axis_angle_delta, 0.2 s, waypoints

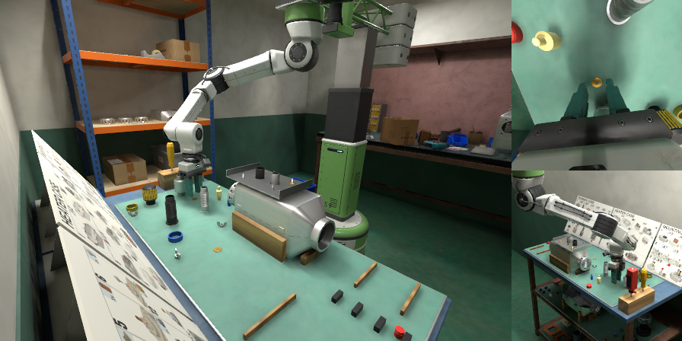R 723 -166 41, 0 0 -100, 97 26 0, 34. Base. Camera 1144 631 407, -65 -70 -30, -74 68 2

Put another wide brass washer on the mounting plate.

position: 0.1 0.1 -0.8
base: 0.0 0.0 0.0
